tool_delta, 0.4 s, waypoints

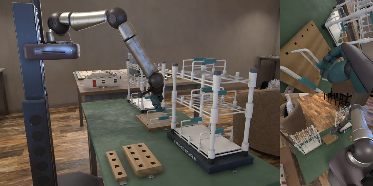R 110 379 1191, 40 91 14, -33 0 94, 8, tips 15 34 125, 24 57 125, 6 57 126, -10 43 56, -22 42 51. Base. Camera 481, 0 23 97, 100 1 0

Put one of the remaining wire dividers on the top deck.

R496501493500500500492t501510497i499496498m500496498r500500500l501499502 B500500500
